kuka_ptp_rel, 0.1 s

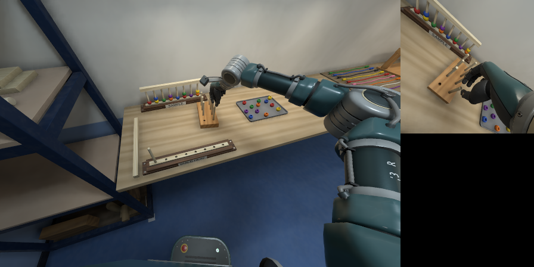R joints 96 32 -95 84 72 -58 39, 669 -44 1028, 1 -2 -100, 94 34 0, 13, tips 15 33 124, 24 61 125, 6 61 125, -10 40 66, -22 39 59. Torso joints 701. Base. Camera 132 1 1419, 65 3 -76, 5 -100 0

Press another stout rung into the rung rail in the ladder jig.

PTP_REL {A1 0.02, A2 -0.16, A3 -1.33, A4 -0.14, A5 -0.14, A6 1.23, A7 0.54}
GRIP(13.2)
